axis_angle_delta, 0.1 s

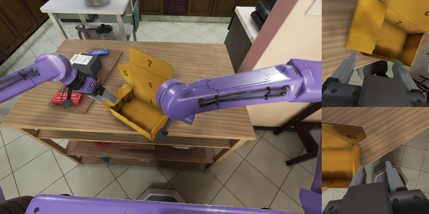R 399 -52 997, 35 -17 -92, -37 -93 3, 46. L 482 253 972, 14 -44 -89, -34 -86 37, 84. Base. Head 3 55. Camera 122 5 1453, 57 3 -82, 6 -100 0

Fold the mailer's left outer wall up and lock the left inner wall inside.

right position: 3.5 4.5 -3.8; rotation: -0.04 -0.46 -0.89 7.3
left position: 3.9 2.5 -0.1; rotation: -0.74 -0.04 -0.67 10.5
base: 0.0 0.0 0.0
